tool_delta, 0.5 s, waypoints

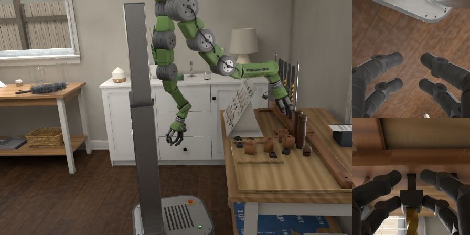R 574 536 1642, 39 92 -1, 2 0 100, 21, tips 18 -19 146, 18 19 147, -18 20 147, -18 -20 147. L -66 796 1888, -35 93 -8, -81 -34 -48, 20, tips 18 18 146, 18 -18 146, -18 -18 146, -18 18 146. Base. Camera 1402, -2 31 95, 100 5 0

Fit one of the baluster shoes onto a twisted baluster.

R514500535500500500501i500500500m500466484r500533484 L500500500t500500500i500500500m500500500r500500500 B500500500
